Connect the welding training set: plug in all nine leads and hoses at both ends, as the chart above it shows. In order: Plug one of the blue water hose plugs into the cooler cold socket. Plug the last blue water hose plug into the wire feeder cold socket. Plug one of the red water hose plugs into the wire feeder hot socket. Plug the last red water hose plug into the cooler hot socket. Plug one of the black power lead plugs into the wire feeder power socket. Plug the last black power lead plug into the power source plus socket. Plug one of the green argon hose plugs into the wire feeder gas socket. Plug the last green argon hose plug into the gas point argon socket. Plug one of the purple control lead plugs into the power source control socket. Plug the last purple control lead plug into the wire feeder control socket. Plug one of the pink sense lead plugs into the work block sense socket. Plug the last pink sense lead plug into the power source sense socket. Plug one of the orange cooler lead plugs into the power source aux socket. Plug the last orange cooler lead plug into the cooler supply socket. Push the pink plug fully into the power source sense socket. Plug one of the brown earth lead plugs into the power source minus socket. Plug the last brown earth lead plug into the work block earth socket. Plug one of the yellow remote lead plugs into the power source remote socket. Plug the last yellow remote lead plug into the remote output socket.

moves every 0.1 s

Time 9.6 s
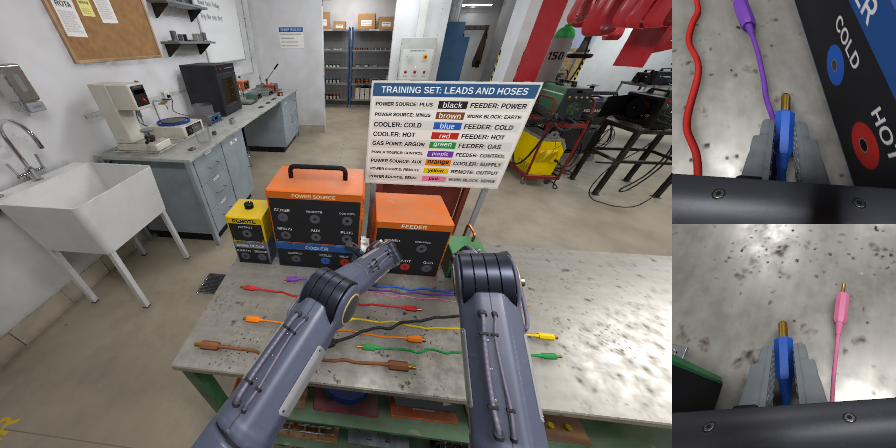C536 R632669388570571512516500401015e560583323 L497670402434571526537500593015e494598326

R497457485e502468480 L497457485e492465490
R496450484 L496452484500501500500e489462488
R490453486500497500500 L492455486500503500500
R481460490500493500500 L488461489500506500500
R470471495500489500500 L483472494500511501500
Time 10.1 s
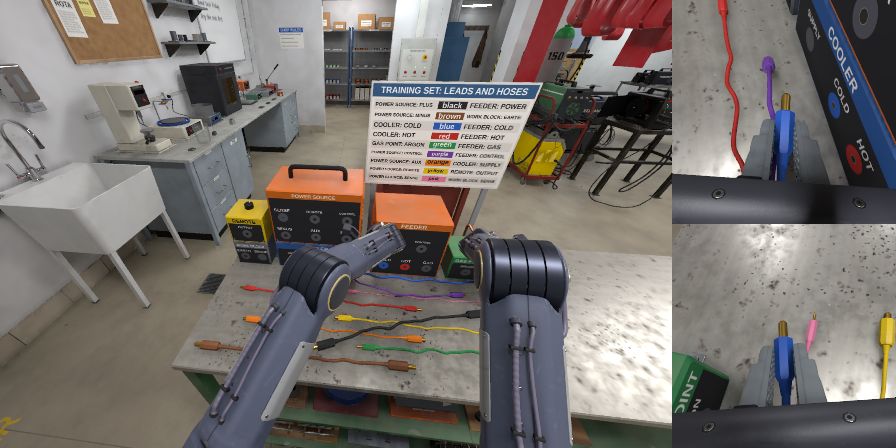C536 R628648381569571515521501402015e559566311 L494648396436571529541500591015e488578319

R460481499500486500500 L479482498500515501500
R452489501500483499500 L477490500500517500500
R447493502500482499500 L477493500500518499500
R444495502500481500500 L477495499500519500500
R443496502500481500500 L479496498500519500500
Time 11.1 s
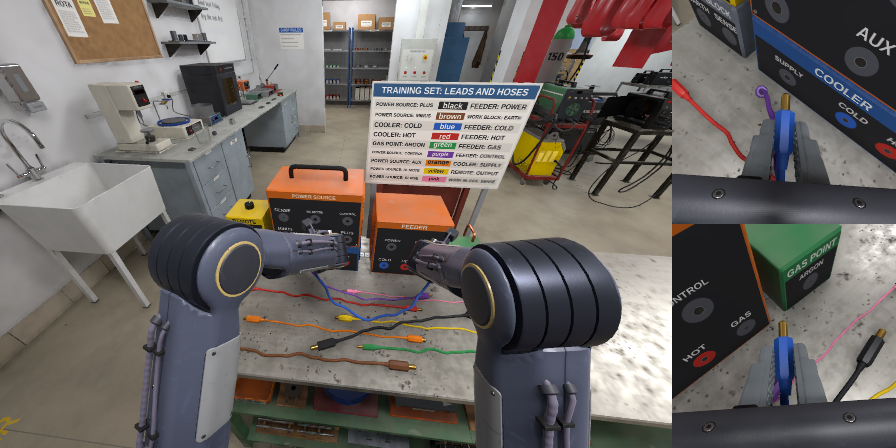C536 R576640383549570552573500432015e541549290 L475640394465571561587500550015e461551303

R445503499500482501500e492497491 L492503495500518500500
R452511504500482500500e487503500 L500512499500518500500
R458521509500481500500 L508521503500519500500
R468527513500483500500 L514527506500517500500e503509515
R477529514501485500500 L518529508500515500500e504513521
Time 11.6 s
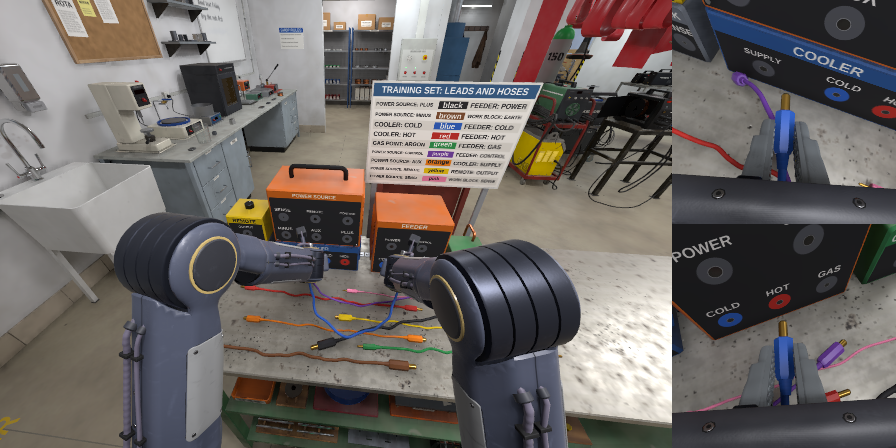C536 R549647386527570566592500462015e532551291 L475648395488571569599500516015e456551304

R482530513500487500500 L519529508500514500500
R482531512500487500500e427548514 L520530508500514499500
R482530512500487500500e432555514 L520531507500513499500
R484522511501488500500e457545512 L516526505500511500500
R490517508501492501500e480528511 L513518504500508500500
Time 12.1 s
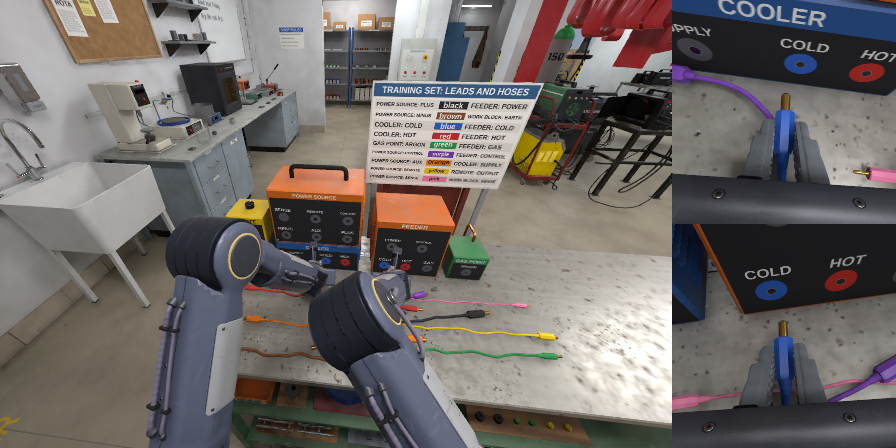C536 R540662392513570570598499483015e502573298 L485663398504572570600500494015e458560316

R495509504501495500500 L508509501500505500500
hold
L501499499
R501499498
hold
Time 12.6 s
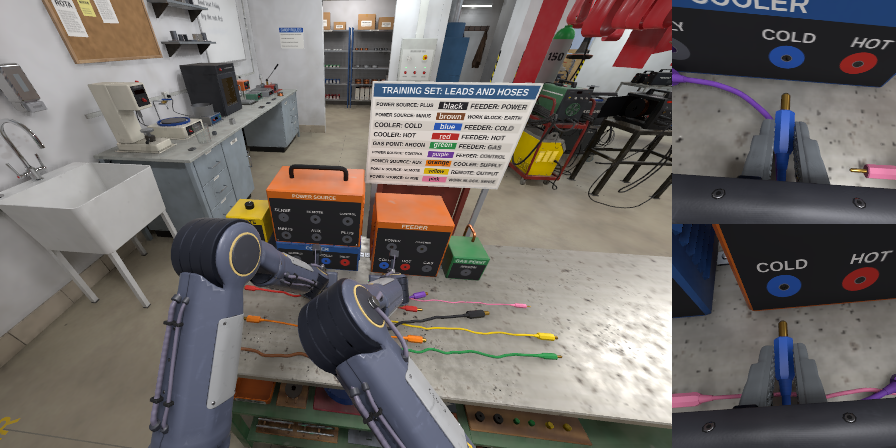C536 R538666394508570571599500489015e500577300 L487667399508572569599500488015e457562318

R502499502500500501500 L500498502
R503498507 L500497507
R504497512 L501497513
R504497515 L502496517
R504497515 L502496516e518505501
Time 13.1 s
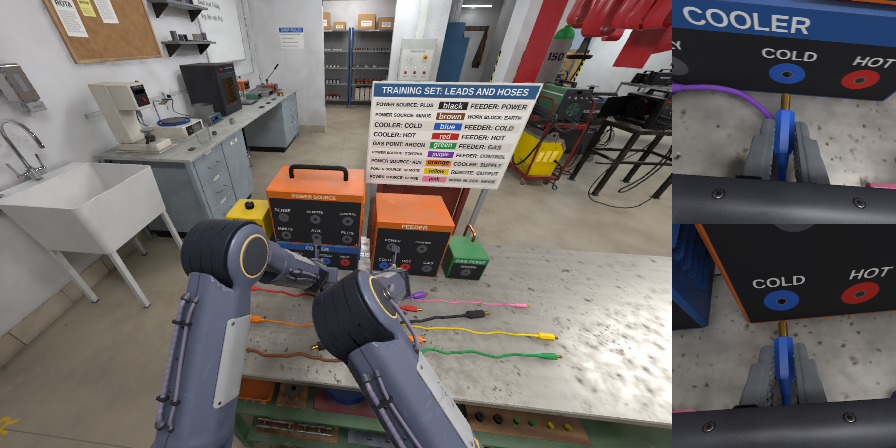C536 R539665398508570571599500489015e505575303 L487666404508572569599500488015e460563319

R503498514e515499511 L501497514e518506501
R502499512500500501500e513501510 L501498512e517506501
R502499512e512501509 L501498512
R502499510e510502508 L502498510
R503499510 L502498510e506506504
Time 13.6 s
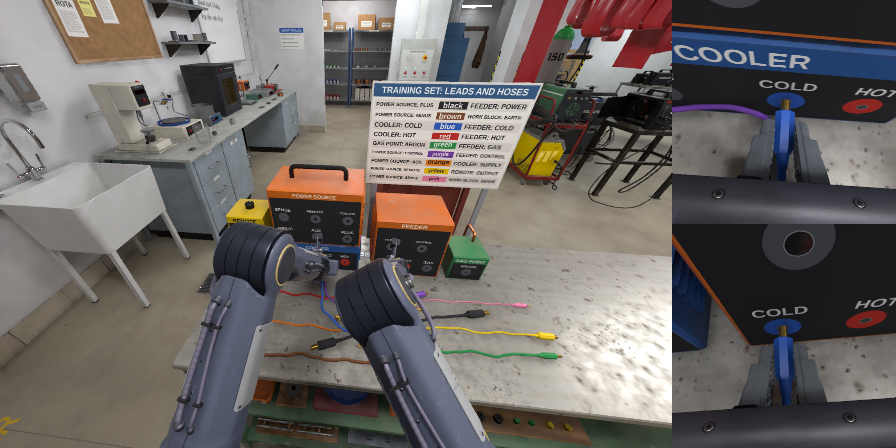C536 R540665405507570571599501489015e512575308 L488665411509572569599500488015e471566319

R502499508 L501499508e497504506
Le497503504
hold
L501498505
hold
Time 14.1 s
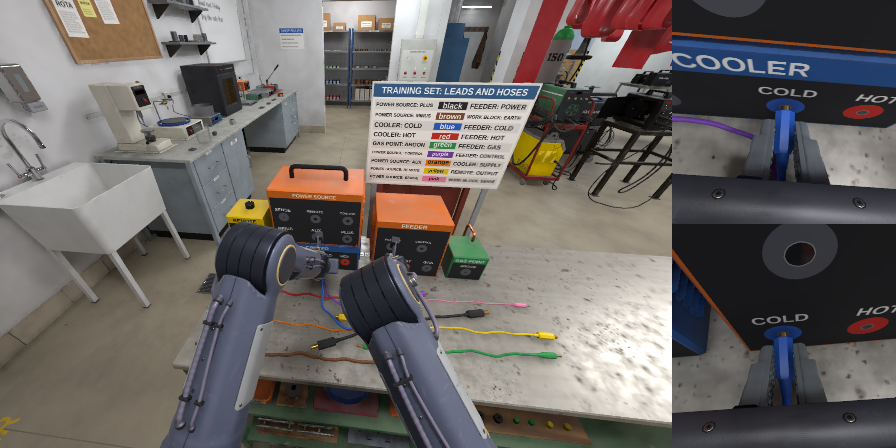C536 R541665407507570571599501489015e513575309 L488665413508572569599500488015e469566320

hold
R502499505 L501498506
R502499507 L501498508
R503499510 L502498511502500500500
R503499513 L502498514
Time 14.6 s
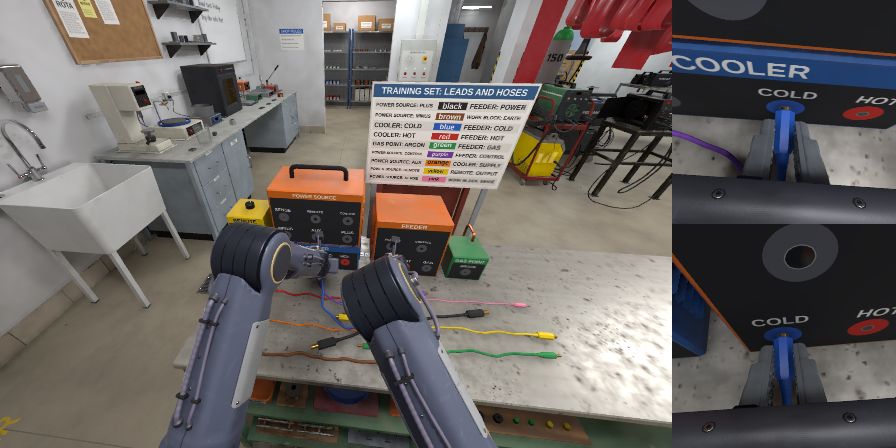C536 R541665408507571570599501489015e514575310 L488665413508572569599500488015e468567322

R503499515 L502498516
R503499512 L502498513
L502498514
L502498513502500499500
hold
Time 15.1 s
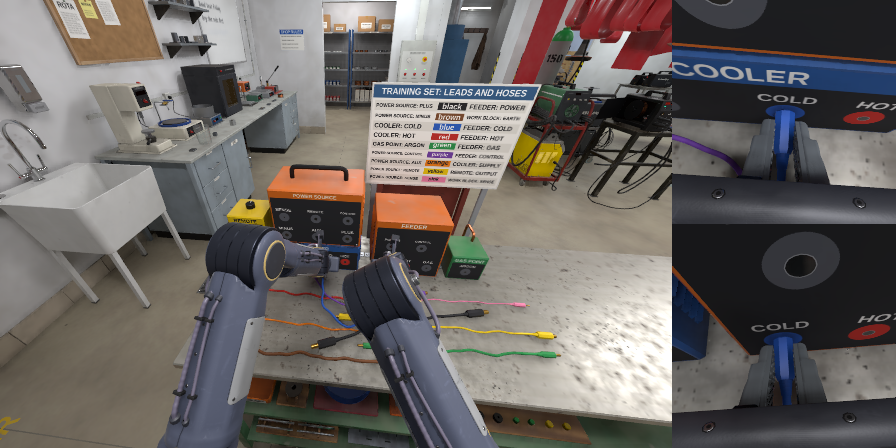C536 R541665410506571570599501490015e514576312 L488665415508573568599500489015e465568324

hold
R502499508 L501498509502500500500
R502499504501501500500 L501498505
R501499500 L501498501501500500500
R501499497500500501500 L500498497
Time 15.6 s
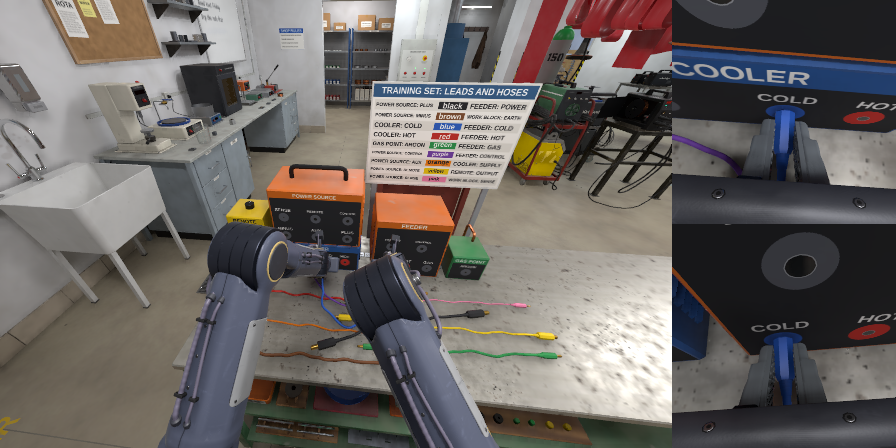C536 R541665408506571570599502489015e514575310 L488665413508573568599500489015e466567321

R501499496 L500498497
hold
hold
R501500497500501499514 L500498497500500500514
hold
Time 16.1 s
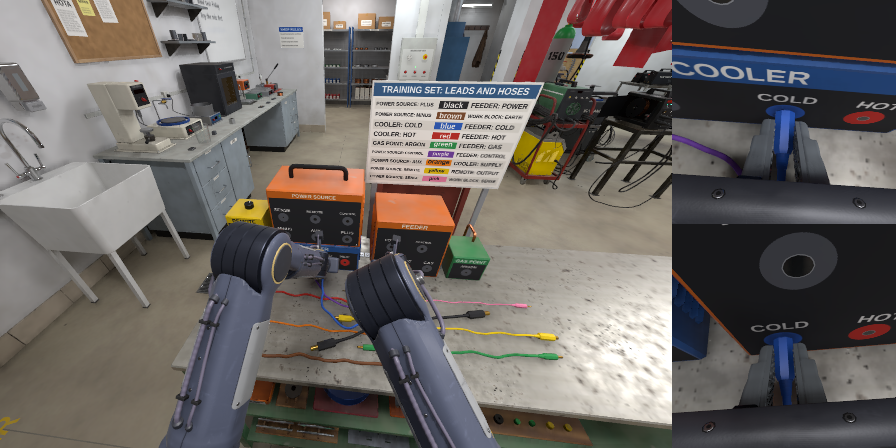C536 R541664407506571570599502490015e514574308 L488665412508572569599500489015e467566319

hold
hold
R500499497
L500500499
hold
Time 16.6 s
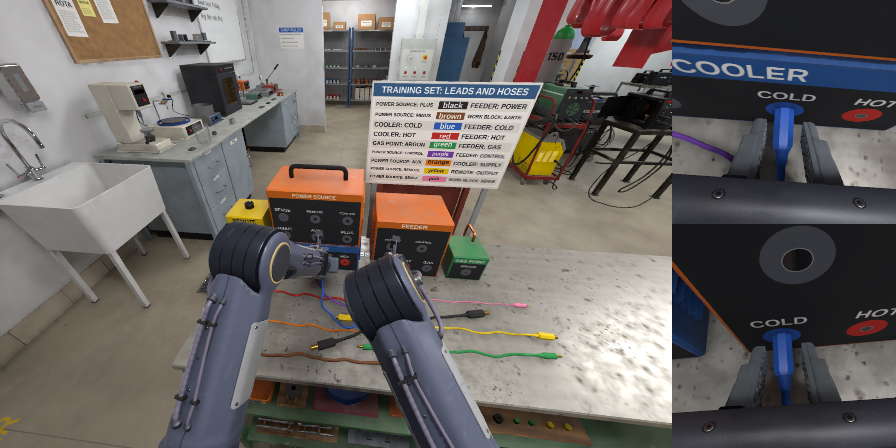C536 R541664407507571570599502489029e514574308 L488665412508572569599500489029e467566320

hold
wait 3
R501499499 L501500498
R502499499
hold
R501500499 L501499499
